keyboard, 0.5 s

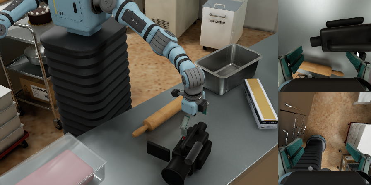R -751 710 1064, 0 100 0, -87 0 50, 120. L 167 813 908, 7 99 14, -59 15 -79, 120. Camera 936, -3 59 81, 100 4 0

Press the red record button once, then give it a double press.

L> a3 r5 w1
